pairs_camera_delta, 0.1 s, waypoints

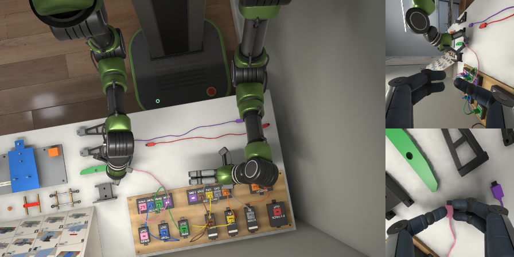R -236 129 1388, 0 8 100, 32 -94 8, 7, tips 0 -13 128, 12 12 130, -12 11 130. L -8 153 1239, -96 11 24, 25 10 96, 14, tips 0 16 129, 12 -15 130, -12 -15 130. Base. Camera 1401, 0 -8 -100

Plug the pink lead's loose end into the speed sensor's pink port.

R: position x=+10 y=-3 z=-40 grip=-7 thumb thumb_x=+0 thumb_y=+7 thumb_z=-4 index index_x=+0 index_y=-6 index_z=-3 middle middle_x=+0 middle_y=-5 middle_z=-3 | L: position x=+0 y=-1 z=+0 grip=-1 thumb thumb_x=+0 thumb_y=+0 thumb_z=+0 index index_x=+0 index_y=+0 index_z=+0 middle middle_x=+0 middle_y=+0 middle_z=+0 | base forward=+0 left=+1 turn_left=+0.0
